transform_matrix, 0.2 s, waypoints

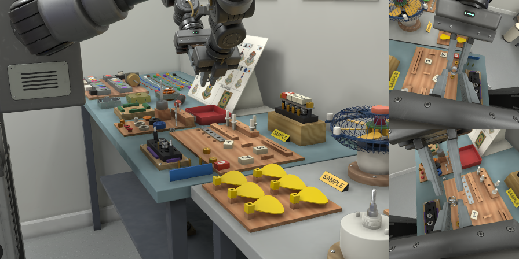R 460 -25 1050, 0 71 -71, 100 -1 0, 16. L 461 9 1077, 0 -71 -71, -100 1 0, 27. Base. Camera 69 -1175 1274, 28 92 -28, 95 -30 -3
right matrix: 0.004 1.000 0.005 0.460 0.708 -0.006 0.706 -0.025 0.706 0.000 -0.708 1.050; gripper: 0.016
left matrix: -0.010 -1.000 -0.004 0.461 -0.708 0.010 -0.706 0.009 0.706 -0.004 -0.708 1.077; gripper: 0.027
base: 0.000 0.000 0.000

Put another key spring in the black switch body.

right matrix: 0.004 1.000 0.005 0.461 0.707 -0.006 0.707 -0.025 0.707 0.000 -0.707 1.050; gripper: 0.000
left matrix: -0.012 -1.000 -0.006 0.461 -0.708 0.013 -0.706 0.001 0.706 -0.004 -0.708 1.069
